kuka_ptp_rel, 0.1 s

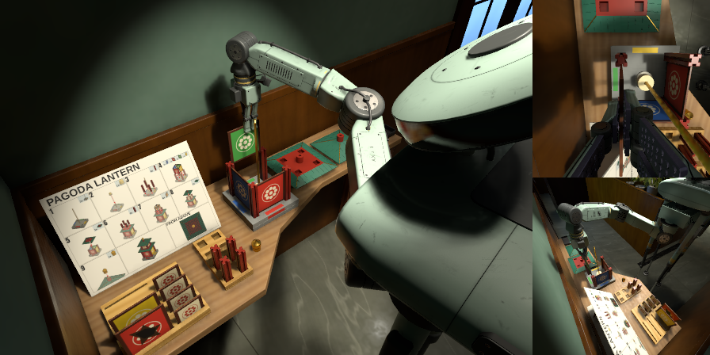R joints 53 109 -82 68 104 -104 -65, 799 -177 282, 0 -1 -100, -99 13 0, 3. Torso joints 604. Base. Camera 56 422 889, 56 -50 -66, -69 -73 -4

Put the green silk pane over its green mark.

PTP_REL {A1 0.13, A2 -0.26, A3 -0.05, A4 0.35, A5 -0.15, A6 0.22, A7 0.15}
GRIP(0.0)
